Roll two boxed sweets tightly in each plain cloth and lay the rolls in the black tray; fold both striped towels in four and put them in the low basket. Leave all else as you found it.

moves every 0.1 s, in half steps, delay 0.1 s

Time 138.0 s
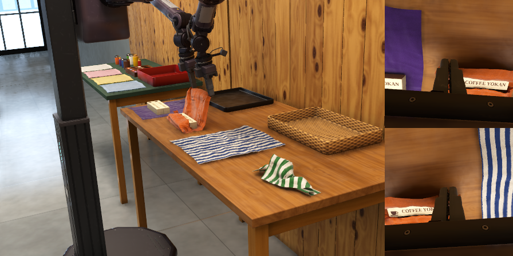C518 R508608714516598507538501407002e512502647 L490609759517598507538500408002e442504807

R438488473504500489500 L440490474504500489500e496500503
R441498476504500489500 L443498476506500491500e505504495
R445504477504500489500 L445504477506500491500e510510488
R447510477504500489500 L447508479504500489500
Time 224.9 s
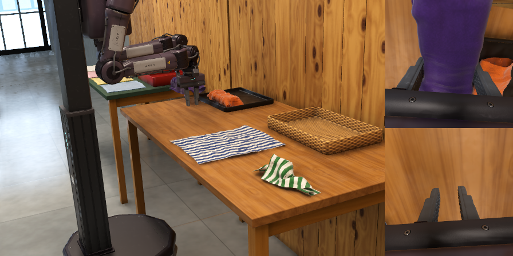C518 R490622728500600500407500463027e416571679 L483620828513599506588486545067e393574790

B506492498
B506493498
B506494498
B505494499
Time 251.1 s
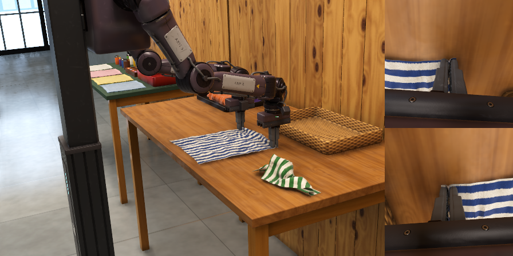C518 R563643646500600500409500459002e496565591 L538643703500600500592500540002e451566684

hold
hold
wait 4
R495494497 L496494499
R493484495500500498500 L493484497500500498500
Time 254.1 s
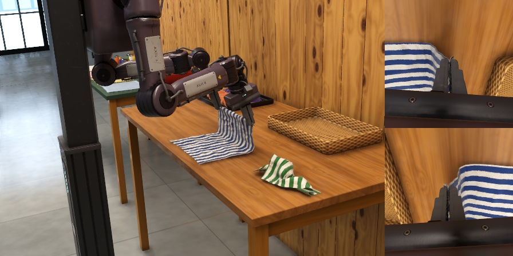C518 R542618637528595512413531461002e470573562 L516618694529595513587469539003e410573686

R447496477505500485500 L445496477507500484500e433476547
R447500479505500485500 L445500477507500484500e440468564
R448504481507500484500 L447504479508500486500e454464573
R450506481508500486500e582434436 L451506478506500487500e470464571
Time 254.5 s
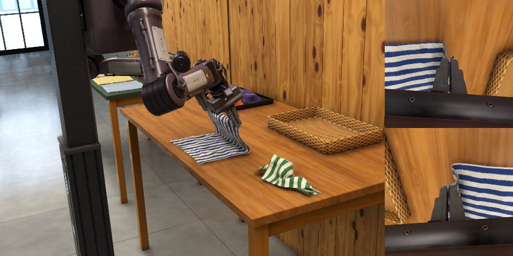C518 R530616632540590517418543463003e477564539 L505617689540590517582457537003e395568697

R452510480506500489500e569446467 L456508480506500487500
R452514482506500489500e562462493 L456512482506500487500
R456516480506500487500e553480511 L456514484506500487500
R455522478505500485500 L454520484506500487500
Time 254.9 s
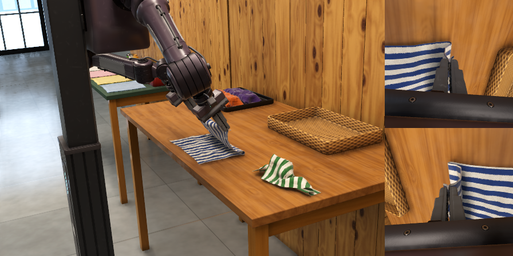C518 R519619628549584522423554466003e494551530 L494619684550584522577446534003e390560710

R455528478505500485500 L454526482508500486500
R458532481505502485500 L458530483507500484500
R462534482505502483500 L463534484507500484500
R467534486505500483500 L467536488507500484500
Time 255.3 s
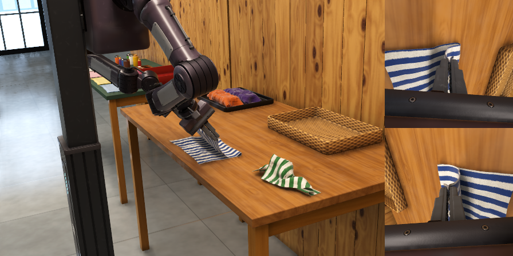C518 R510625624558577526430564469003e498553536 L484625681559577526570436531003e386558711

R474534489507500484500e461526507 L474536489507500484500
R482532493508502486500e453522500 L482532493506500487500
R487532494506502489500e455518500 L487530494504500487500
R491530496504500489500e457516500 L491530496504500489500
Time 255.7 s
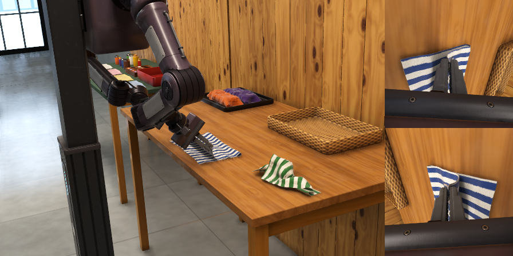C518 R505633622567568530437573473003e490559538 L479633679566569529563427528003e384558708

R491528496504500489500e462514501 L491528498504500489500
R491524498504500491500e468512504 L493524497504500491500
R495518497503500493500e476510504 L494520499505500493500
R498510498
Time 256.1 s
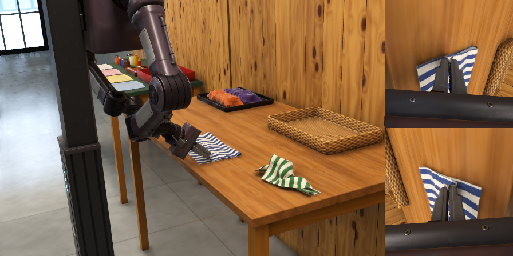C518 R504639621571562532443578475003e481562539 L478639678571562531557422525003e384560704

hold
hold
R499498496 L499500496
R499498492e490498492 L499500494
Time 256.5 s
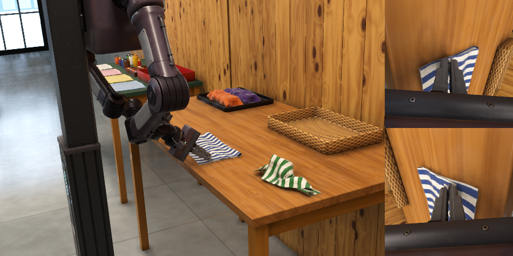C518 R504640621572562532443579475003e480563539 L478639678572562532557421525003e384561704

Re484498491 L499498494
R499500494500500498510 L499498494500500500510
R499500496500500498504 L499500496500500500504
R500498498500500500506 L500500498500500500506
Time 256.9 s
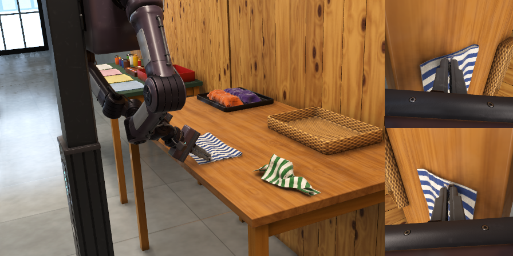C518 R504639620572562532444579475003e478563537 L478639677572562532557421525003e384561703

R498498500
hold
hold
hold
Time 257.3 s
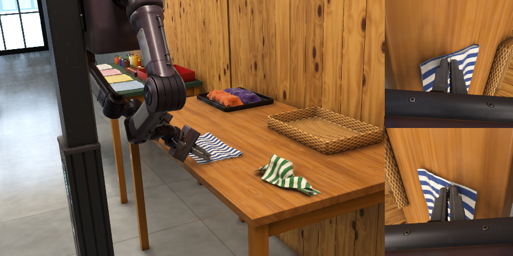C518 R504639620572562532444579475007e478562537 L478639677572562532557421525003e384561703

R496500499 L496500499
R493500497 L493500497
R491500496e485500495 L489498496
R487498494e478500492 L487498494
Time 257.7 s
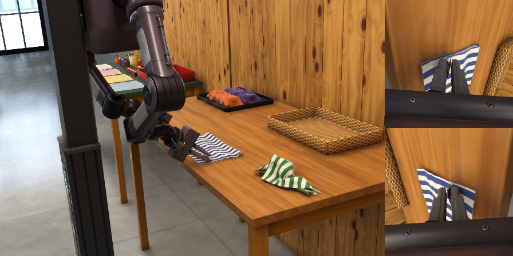C518 R503640619572562532444579475007e478563537 L477640676572562532557421525007e384561702

R485498495e480500493 L487500494
R485498495e482498493 L485500495
R485500495e480498493 L484500493
R484500493e480498493 L484500493
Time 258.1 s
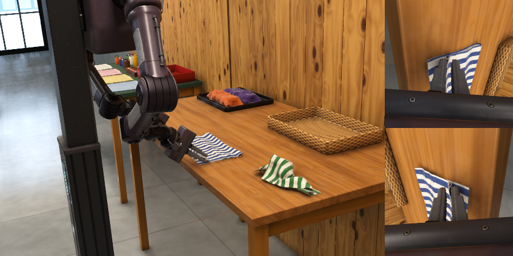C518 R500639618572562532444579475007e474562535 L475639675572562532557421525007e383561702

R484500493e480498493 L484498493
R484498493e480498493 L485498495
R482498493e480498493 L483500495
R482500493e480498493 L482500493
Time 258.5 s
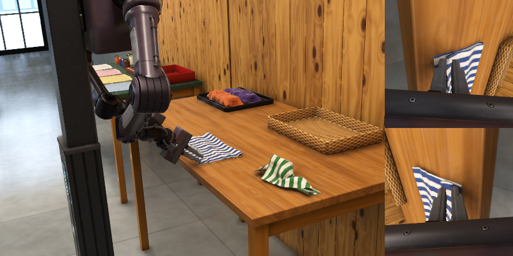C518 R497639617572562532444579475007e469562534 L471639674572562532557421525007e382560702

R484500493e480498493 L482500493
R484498493e480496493 L484500493
R487498494e481496495 L487500494
R489500496e483496495 L489500494
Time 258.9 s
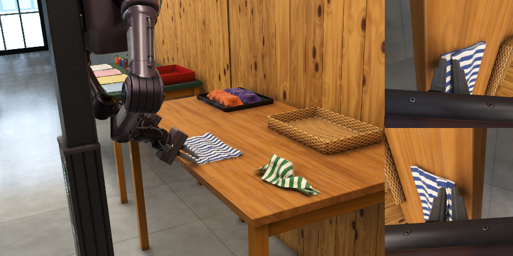C518 R494639615572562532444579475007e465561533 L468639672572562532557421525007e380559701

R493500497
L498498498
hold
R500500500
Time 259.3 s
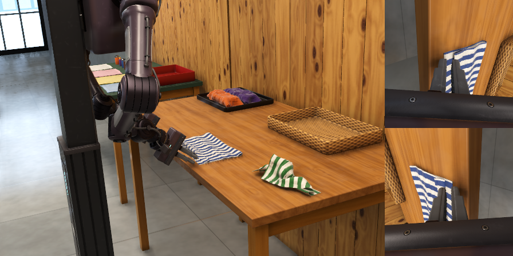C518 R492639614572562532444579475007e463561532 L467639671572562532557421525007e380559700

hold
hold
L500502500
hold
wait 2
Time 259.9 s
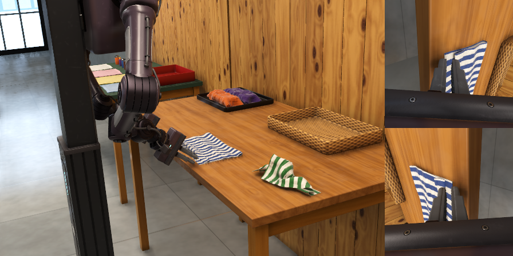C518 R492639614572562532444579475007e463561532 L467640671572562532557421525007e380559700

R500496502498500509505 L504494499495500507505
R503492504493500518510 L507490503493500516510
R507490503490500522500 L507488505490500522500
R507488505490500524509 L509488504489500526516
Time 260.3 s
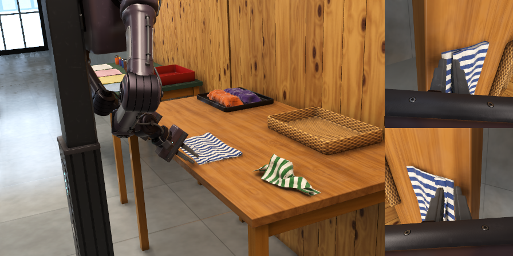C518 R493638615566569529437573472017e464560531 L467638672567568529563427528007e380558702

R507488505489500526500 L511486506489500526500
R507488507489500528505 L509488504489500526505
R507490507489500526500 L509490504489500526500
R507492505489500526503 L511492504487500527500
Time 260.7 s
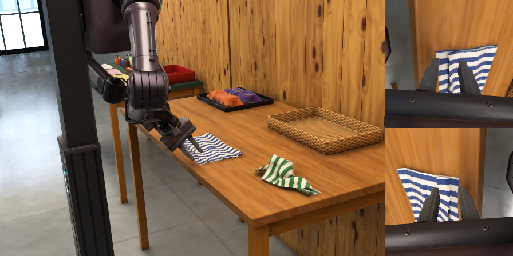C518 R494636616551583523424556467028e469558528 L470636673551583523576444534028e381557707

R507496505489500528500 L511496504487500527500
R509500506489500528500 L511500504489500526505
R511502506487500529500 L513502504487502529500
R511500506487500529505 L513502504487502531500
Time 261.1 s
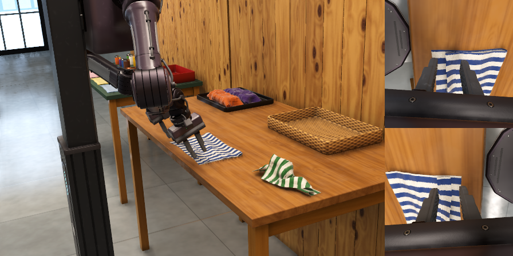C518 R497635618532594514414535463031e471556527 L473635674533593514585464538033e383557709

R511502504487498529500 L511502506487500531500
R510504500487498529500 L509504504487500529505
R510506500489500526500 L507506505488500525500
R509506502492500522504 L507506505492500522500
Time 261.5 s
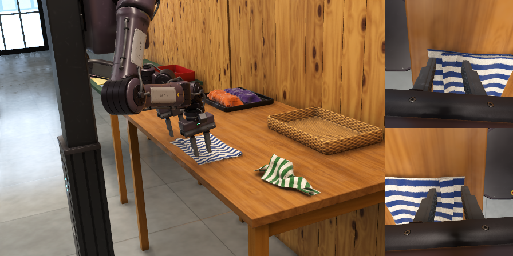C518 R499636618511599505409512460036e452563536 L475636675511599504591488540038e381563691

R509506504495500515500 L509506504495500515500
R505506503496500509500 L507506503496500509500
R502508500 L502508500497500505500
R500512500500500500500 L500510498500502502503
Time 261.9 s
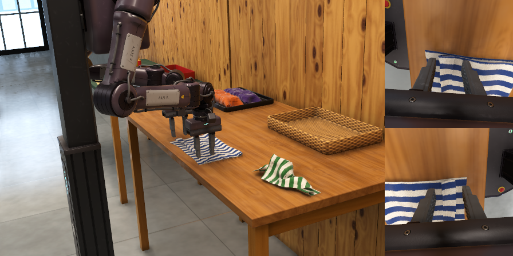C518 R501638619500600500408500460040e444567550 L477638676500600499591500541038e387567678

R498516498500500500500 L498516498
R498516500 L498518500
R500514500 L498514500
R498510500 L500510498500500498503
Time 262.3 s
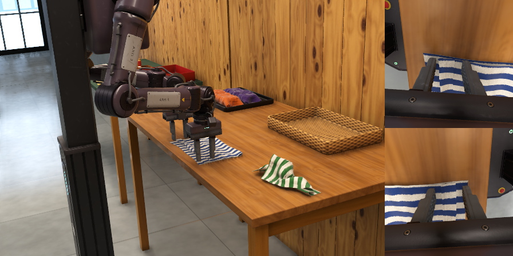C518 R501641619500600500409500460040e445568551 L477641676500600500592500540039e389568678

R496504499 L497504496
L493502497
R493500497 L493500497
R493500497 L493498497
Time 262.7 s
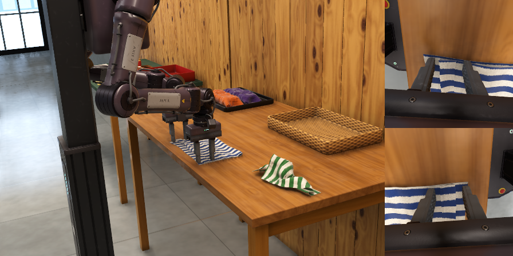C518 R500642619500600500408500460040e445568550 L476643676500600500592500540041e388568678

hold
R498498498
L498500500
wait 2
R496500499 L496498499
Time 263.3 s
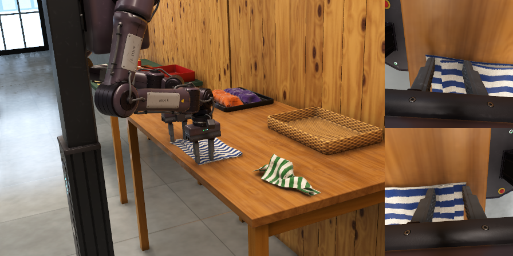C518 R500642619500600500408500460040e445567550 L476643676500600500592500540041e387567679

R493500497 L493498497
R493500497 L491500496
R491500498 L491500496
R491498498 L491500496
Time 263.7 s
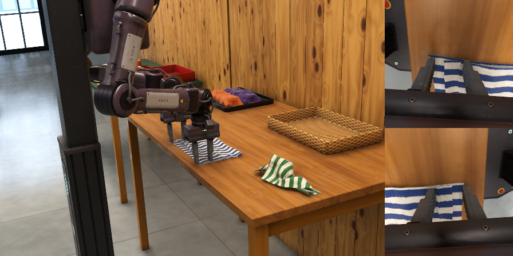C518 R499643618500600500408500460040e445567549 L475643675500600500592500540041e387567679

R493498497 L491498498
R495498497 L493498497
R496498499 L495498497
R496496499 L496496499
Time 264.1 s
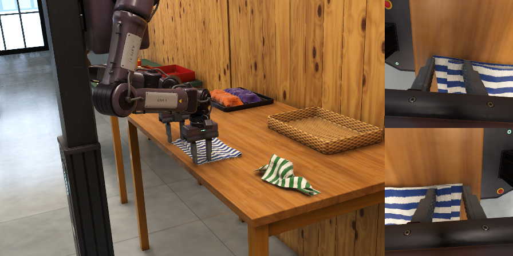C518 R498642618500600500408500460040e444567548 L473642675500600500592500540041e385566679

R496494499 L496494499
R496494499 L496494499
R495494497 L495494497
R493494497 L495494497
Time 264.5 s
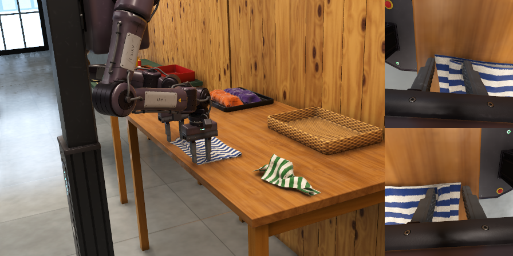C518 R497642618500600500408500460040e444566548 L473642674500600500592500540041e385566679

R493494497 L493494497
R493494497 L493494497
R493494497 L493494497
R493494497 L493494497
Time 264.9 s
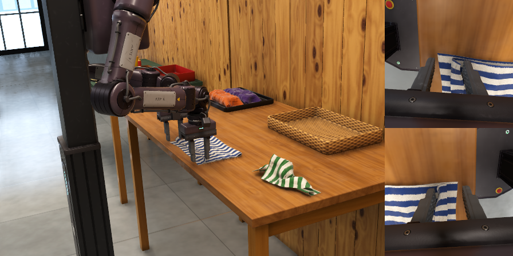C518 R496640617500600500408500460040e443566547 L472640674500600500592500540041e384566680

R493494497 L493494497
L496496499
hold
hold
hold
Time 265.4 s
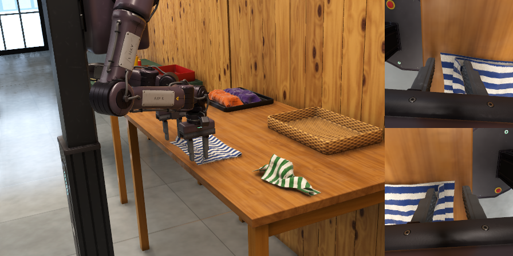C518 R495639617500600500408500460040e443565546 L471639674500600500592500540041e383565680

R504500501500500500494 L502500502500500500494
R509500504 L507500503
R509500504 L509500502
R507500503 L507500503
